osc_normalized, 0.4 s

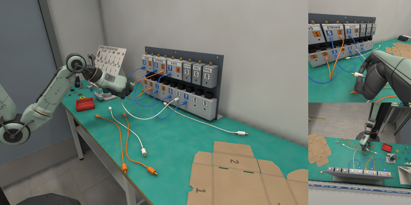R 573 149 873, 20 48 -85, 92 -39 -1, 1, tips 22 41 128, 24 69 131, 8 54 76, -14 52 67. Base. Camera 547 -690 1194, 19 89 -41, 97 -23 -5

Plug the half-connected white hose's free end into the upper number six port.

[0.230, -0.486, 0.188, -0.004, 0.002, -0.310, 1.00, 0.000, 0.000, 0.000, 0.000, 0.000, 0.000, 0.000, 0.000, 0.000, 0.000, 0.000, 0.000, 0.000, 0.000, 0.000]
